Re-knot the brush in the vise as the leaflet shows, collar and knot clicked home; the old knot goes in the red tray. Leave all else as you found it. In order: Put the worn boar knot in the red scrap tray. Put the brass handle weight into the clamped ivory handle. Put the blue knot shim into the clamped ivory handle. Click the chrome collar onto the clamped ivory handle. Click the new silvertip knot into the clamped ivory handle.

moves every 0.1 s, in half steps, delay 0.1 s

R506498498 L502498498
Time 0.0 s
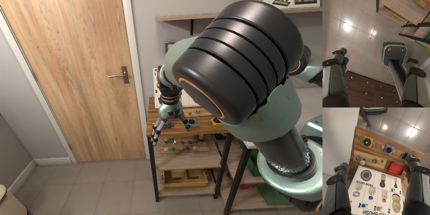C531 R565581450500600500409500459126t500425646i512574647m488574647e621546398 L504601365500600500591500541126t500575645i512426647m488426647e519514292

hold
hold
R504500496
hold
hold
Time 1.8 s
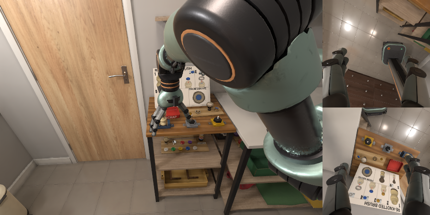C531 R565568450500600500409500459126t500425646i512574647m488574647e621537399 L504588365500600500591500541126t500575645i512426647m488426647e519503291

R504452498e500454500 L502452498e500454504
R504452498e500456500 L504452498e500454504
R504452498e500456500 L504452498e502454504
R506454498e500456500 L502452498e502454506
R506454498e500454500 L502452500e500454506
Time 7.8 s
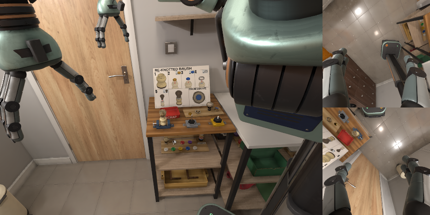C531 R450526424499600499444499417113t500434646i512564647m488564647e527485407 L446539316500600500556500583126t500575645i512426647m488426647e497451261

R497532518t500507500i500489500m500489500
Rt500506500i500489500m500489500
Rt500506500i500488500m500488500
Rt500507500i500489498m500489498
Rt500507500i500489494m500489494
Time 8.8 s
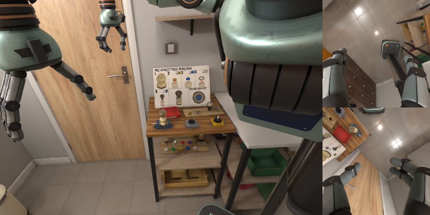C531 R448533428497600499444497417061t500458641i512536636m488536636e527487409 L446539316500600500556500583126t500575645i512426647m488426647e497451261

Rt500507503i500494499m500494499
Rt500498503i500499500m500499500
R506502502t500501496i500501500m500501500
R504506504t500505495i500498499m500498499
R502512506t500500496i500502500m500502500
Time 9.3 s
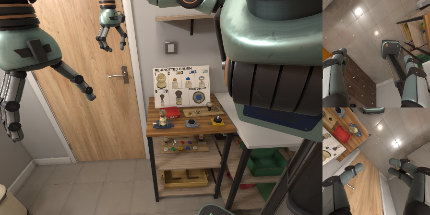C531 R448533428497600499444497417054t500463638i512534636m488534636e527488410 L446539316500600500556500583126t500575645i512426647m488426647e497451261

R502520508498498500500t500499497
R501528512496498502500t500498498
R499536516e493544516
R501544520498498502500e489558519
R501554522496498502500e491566519
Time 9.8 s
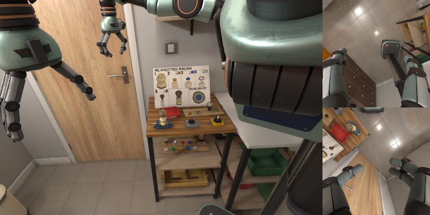C531 R446540431496600497445495417055t500463635i512536636m488536636e525495412 L446539316500600500556500583126t500575645i512426647m488426647e497451261

R503558524496498502500e493566518
R508564526496498502500
R512572525
R516580527498500502500
R522584529498500502500
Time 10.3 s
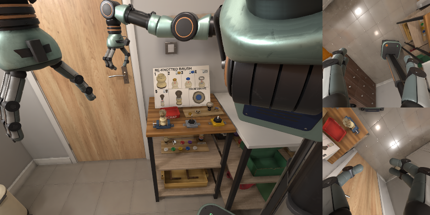C531 R446557437495600494446492416055t500463635i512536636m488536636e524514416 L446539316500600500556500583126t500575645i512426647m488426647e497451261

R528588528
R536590528
R542590526500502500500
R549590523
R555590521
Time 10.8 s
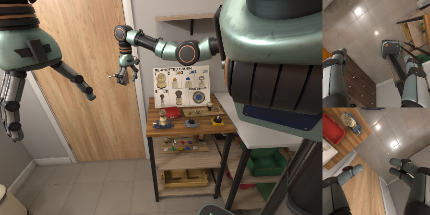C531 R454581444494600493446490417055t500463635i512536636m488536636e528538418 L446539316500600500556500583126t500575645i512426647m488426647e497451261

R559584519502502498500
R565584516504502498500
R567576514504502498500
R571572510504502496500
R570564506
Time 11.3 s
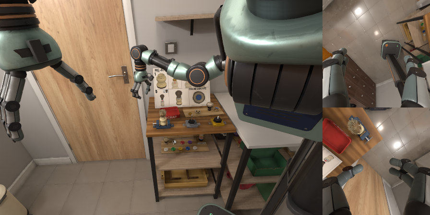C531 R472605449496600495444494417055t500463635i512536636m488536636e542565415 L446539316500600500556500583126t500575645i512426647m488426647e497451261

R568556504504500498500
R566550504504500496500
R558540501504500496500
R554534499504500496500
R546528499
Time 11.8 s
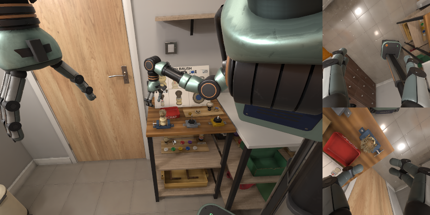C531 R487618450498600498444498417055t500463635i512536636m488536636e555578410 L446539316500600500556500583126t500575645i512426647m488426647e496451261

R540522500502500498500
R530514498502500498500
R522510499
R512504499
hold
